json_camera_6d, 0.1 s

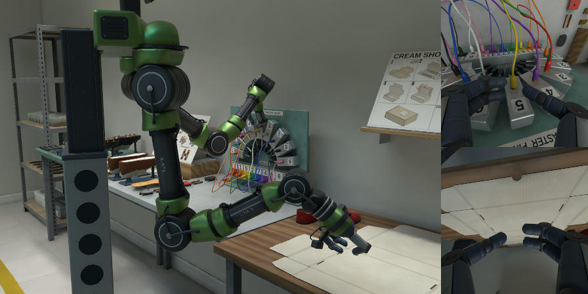R 331 267 1037, 46 74 49, -62 -13 78, 23, tips 0 -20 130, 12 20 130, -12 20 130. L 163 -99 1899, 6 87 48, -54 -38 75, 24, tips 0 20 129, 12 -19 130, -12 -21 131. Base. Camera 564, -1 -99 -17
{"right": {"position": [0.331, 0.267, 1.037], "rotation": [-0.635, 0.664, -0.395, -0.617, -0.129, 0.776], "gripper": 0.023, "thumb": [0.000, -0.020, 0.130], "index": [0.012, 0.020, 0.130], "middle": [-0.012, 0.020, 0.130]}, "left": {"position": [0.163, -0.099, 1.899], "rotation": [-0.837, 0.312, -0.450, -0.544, -0.376, 0.750], "gripper": 0.024, "thumb": [0.000, 0.020, 0.129], "index": [0.012, -0.019, 0.130], "middle": [-0.012, -0.021, 0.131]}, "base": [0.000, 0.000, 0.000]}

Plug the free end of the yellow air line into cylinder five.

{"right": {"position": [0.331, 0.267, 1.037], "rotation": [-0.635, 0.664, -0.395, -0.617, -0.129, 0.776], "gripper": 0.023, "thumb": [0.000, -0.020, 0.130], "index": [0.012, 0.020, 0.131], "middle": [-0.012, 0.019, 0.130]}, "left": {"position": [0.143, -0.119, 1.888], "rotation": [-0.830, 0.321, -0.456, -0.550, -0.335, 0.765], "gripper": 0.023, "thumb": [0.000, 0.020, 0.129], "index": [0.012, -0.019, 0.130], "middle": [-0.012, -0.019, 0.131]}, "base": [0.000, 0.000, 0.000]}
